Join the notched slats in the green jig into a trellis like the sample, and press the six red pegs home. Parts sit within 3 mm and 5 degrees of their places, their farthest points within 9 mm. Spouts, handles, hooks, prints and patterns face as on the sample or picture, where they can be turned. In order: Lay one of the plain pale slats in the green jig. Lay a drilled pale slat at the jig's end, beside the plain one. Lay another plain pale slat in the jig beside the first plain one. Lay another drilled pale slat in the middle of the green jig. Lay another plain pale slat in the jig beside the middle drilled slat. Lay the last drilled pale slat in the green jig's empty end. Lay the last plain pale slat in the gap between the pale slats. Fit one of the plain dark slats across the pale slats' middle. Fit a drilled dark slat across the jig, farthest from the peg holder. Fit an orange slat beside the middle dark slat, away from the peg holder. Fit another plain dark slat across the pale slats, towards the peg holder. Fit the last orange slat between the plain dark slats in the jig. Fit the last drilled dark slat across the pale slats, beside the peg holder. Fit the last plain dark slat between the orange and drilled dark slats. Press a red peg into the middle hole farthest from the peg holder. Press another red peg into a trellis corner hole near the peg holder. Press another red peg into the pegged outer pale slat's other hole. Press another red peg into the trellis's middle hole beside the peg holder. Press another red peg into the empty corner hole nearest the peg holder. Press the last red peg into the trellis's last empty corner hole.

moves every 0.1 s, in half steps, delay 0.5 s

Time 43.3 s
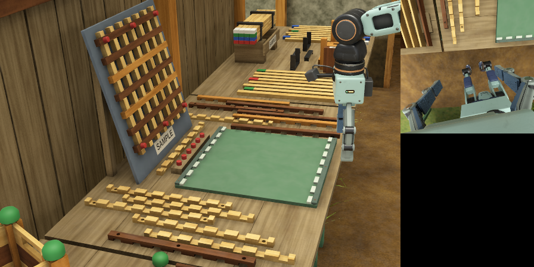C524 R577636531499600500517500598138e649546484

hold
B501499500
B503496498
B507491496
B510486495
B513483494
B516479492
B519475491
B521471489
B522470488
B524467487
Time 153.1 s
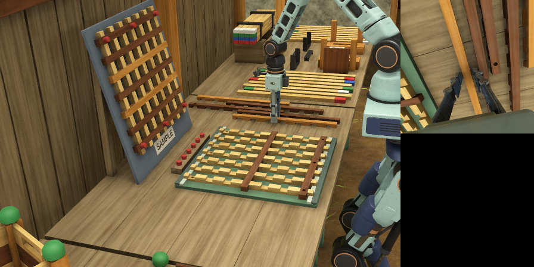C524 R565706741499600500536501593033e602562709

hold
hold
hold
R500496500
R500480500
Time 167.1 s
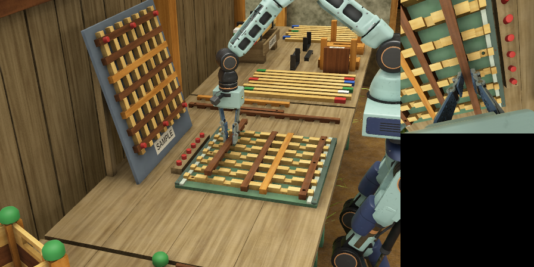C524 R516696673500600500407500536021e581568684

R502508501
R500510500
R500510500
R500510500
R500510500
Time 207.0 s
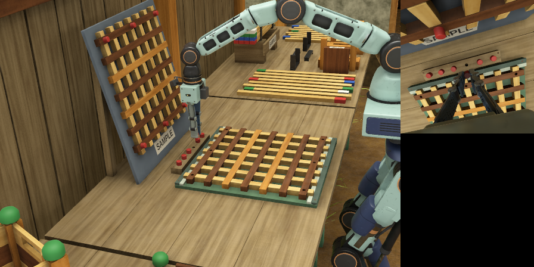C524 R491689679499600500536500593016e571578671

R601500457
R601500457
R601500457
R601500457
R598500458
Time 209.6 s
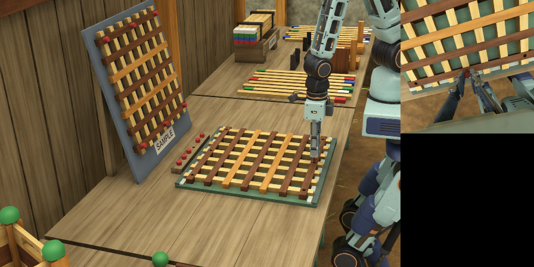C524 R584694638500600500536500593016e612541649

hold
hold
R500510500
R500516500
R500520500
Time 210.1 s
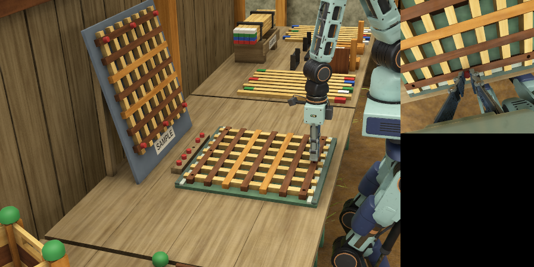C524 R583696638500600500536500593016e609543648

R500518500
R500520500
R500522500
R500516500
hold
hold
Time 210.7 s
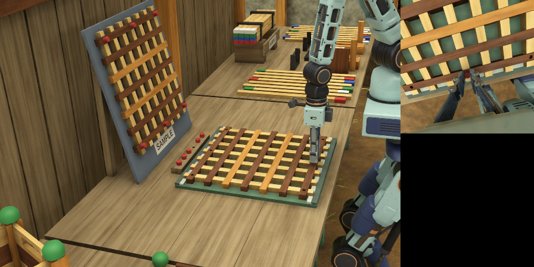C524 R583698638499600500536500593016e607544647

R500510500
R500504500
R500498500
R500492500
hold
hold
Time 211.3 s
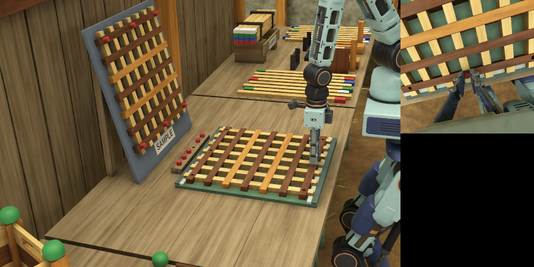C524 R583699638499600500536500593016e606545647

hold
R500502500
R500508500500500500512
hold
hold
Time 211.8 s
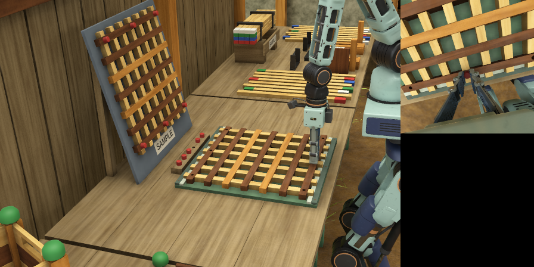C524 R583699638500600500536500593016e607544647

hold
R500498500
R500484500
R498466499
R490454502
R475454505
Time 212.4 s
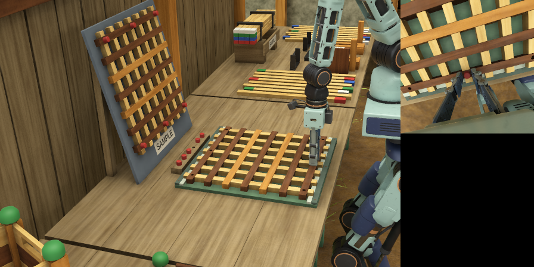C524 R583700638500600500536500593028e606545647

R449470512
R425488516
R405498519
R400500521
R394502522
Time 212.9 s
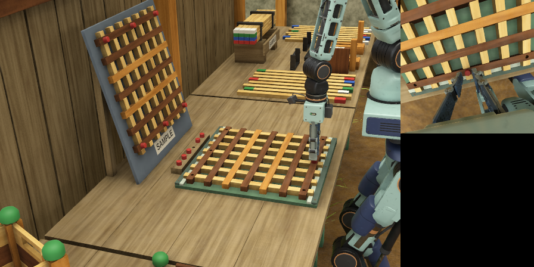C524 R582692638499600500536500593028e614540651

R394502522
R394500522
R394500522e448536518
R394500522
R394500522
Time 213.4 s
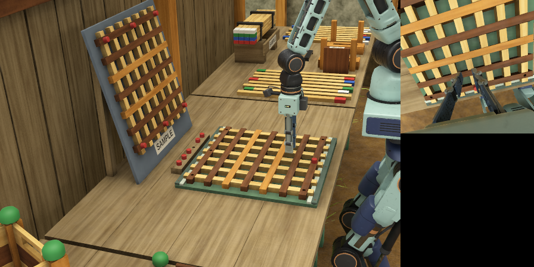C524 R559689643500600500536500593028e603546654

R395500521
R393500520
R393500522
R394500522
R394500522
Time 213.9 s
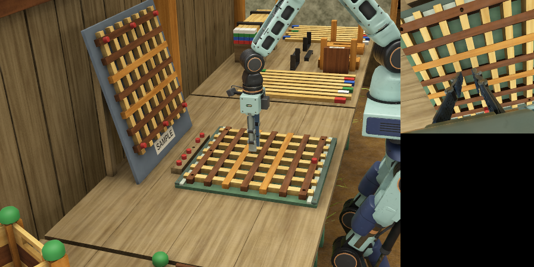C524 R530689650501600500536500593028e588556658

R395500521
R395504521
R405508519
R430514514
R453518508
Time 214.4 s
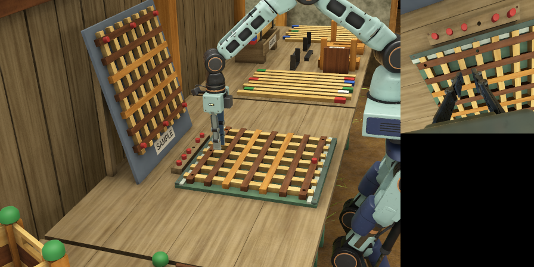C524 R501689656501600500536500593028e573574661

R475510505
R490502502
hold
hold
hold
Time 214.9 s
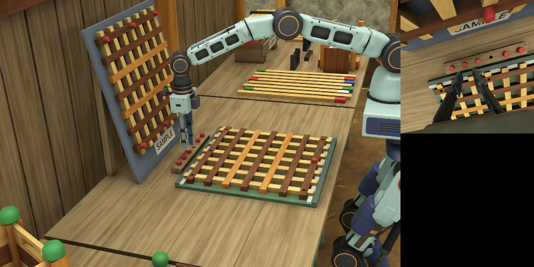C524 R478691661501600500536500593028e562600662

hold
R500520500
R498538499
R498544499
R500534500
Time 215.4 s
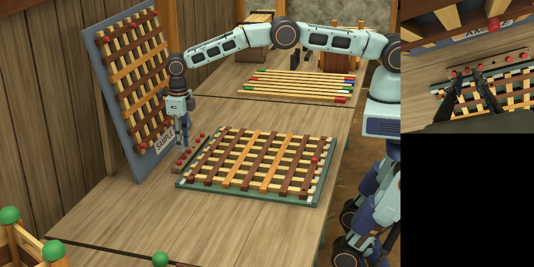C524 R476692661500600500536500593028e562601662

R500520500
hold
hold
R500500500500500500480
hold
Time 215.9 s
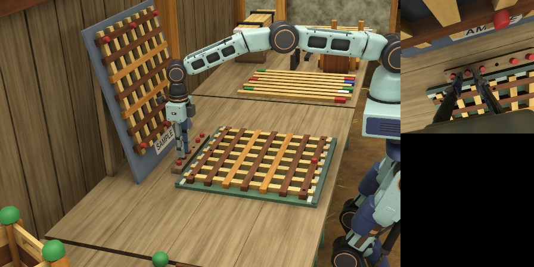C524 R476699661500600500536500593028e561606662

hold
hold
hold
hold
R500496500
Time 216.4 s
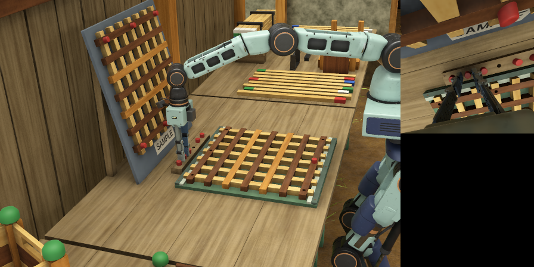C524 R476701661500600500536500593023e560607662

R500482500
R500466500
R504452493
R506448483
R509460460
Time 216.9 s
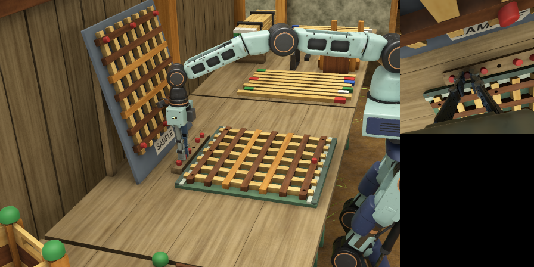C524 R476701661500600500536500593016e560607662

R516478438
R519494418
R523498406
R521506410
R519512418
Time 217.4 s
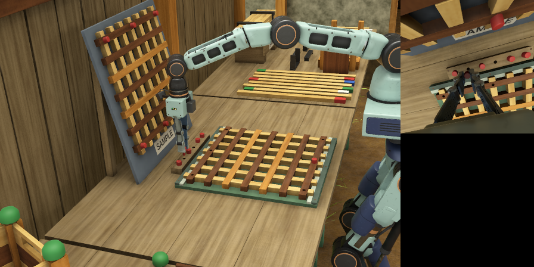C524 R476690658499600500536500593016e562598660

R515520440
R509522460
R504514484
hold
R499500502
